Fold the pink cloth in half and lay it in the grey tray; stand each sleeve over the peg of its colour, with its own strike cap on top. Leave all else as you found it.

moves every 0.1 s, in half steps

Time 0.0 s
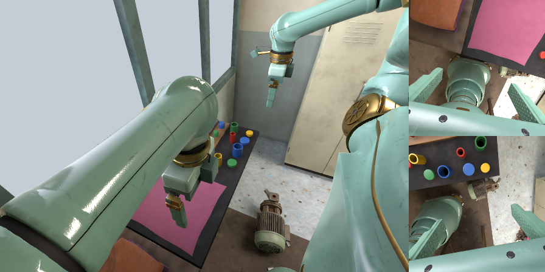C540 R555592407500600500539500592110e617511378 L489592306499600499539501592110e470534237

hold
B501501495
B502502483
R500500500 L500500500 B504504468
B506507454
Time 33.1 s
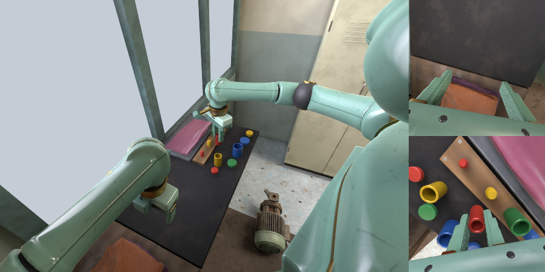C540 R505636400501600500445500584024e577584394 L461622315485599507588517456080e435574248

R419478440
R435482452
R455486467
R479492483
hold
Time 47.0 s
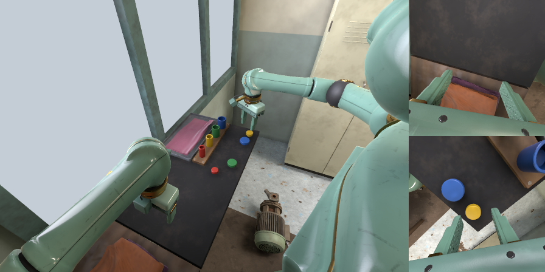C540 R542639423500600500445499584048e609585397 L461622315485599508588517456080e435574247

R520514490
R507504496
R501500498
hold
R502502499
R502514499
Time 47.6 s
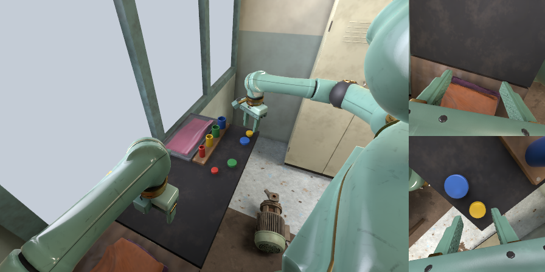C540 R544640422500600500445500584048e612586397 L461622315485599508588517456080e435574248

R500526500
R500534500
R500534500502498499500
R502526499
R502514499
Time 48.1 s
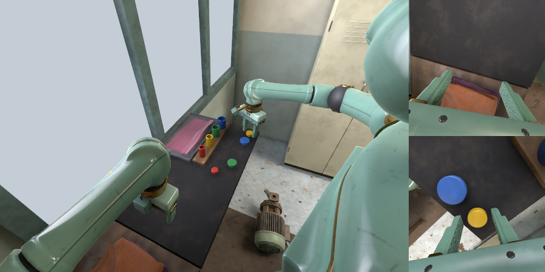C540 R544648423501600500444500583048e611589396 L461622315485599508588517456080e435574248

R502506499
hold
hold
R500498500500500500478
hold
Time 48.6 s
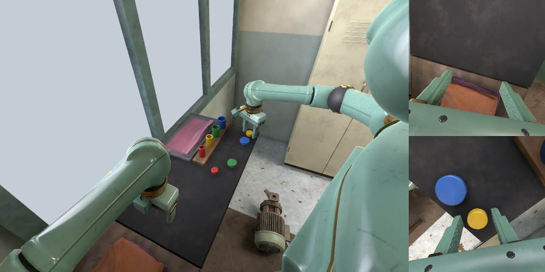C540 R544649423501600500444500583043e611590396 L461622315485599508588517456080e435574248

hold
hold
R499496498
R499484498500500500495
R497468497
R481448493
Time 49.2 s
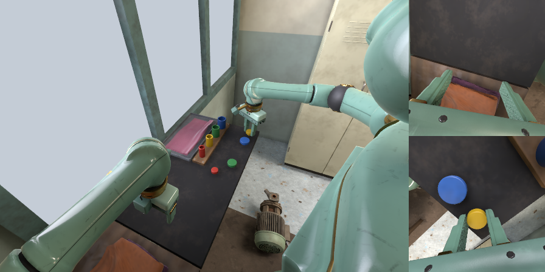C540 R544646422501600500444500583031e611588396 L461622315485599508588517456080e435574248

R462436484
R439446476
R420464468
R414478466
R411484465501500502500
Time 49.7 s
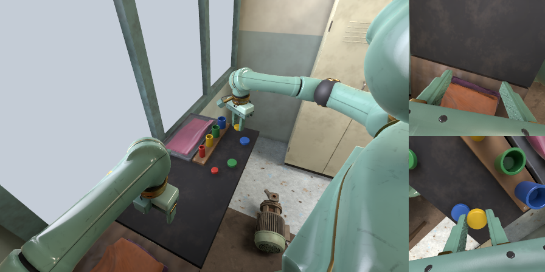C540 R527634416501600500444500583031e596584398 L461622315485599507588517456080e435574248

R411486465
R411484465
R414486466
R420486468
R439490476
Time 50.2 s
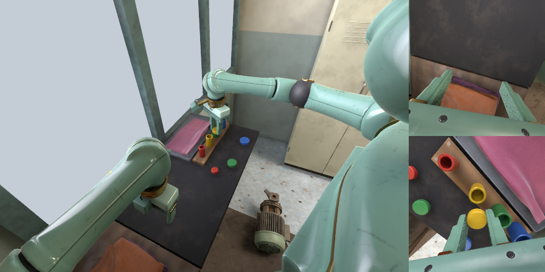C540 R505631408500600500445500583031e574582394 L461622315485599507588517456080e435574248

R460492484
R481496493
R495498497
hold
hold
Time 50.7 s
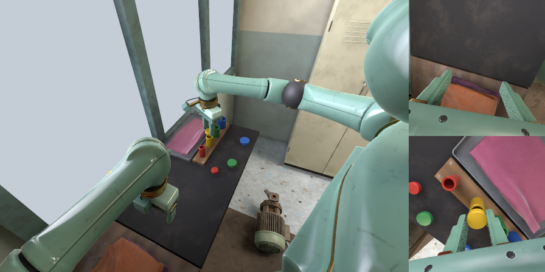C540 R498630405500600500444500583031e569581392 L461622315485599508588517456080e435574248

R502514501
R505530503
R502528501
R502516499500500500513
R500506500
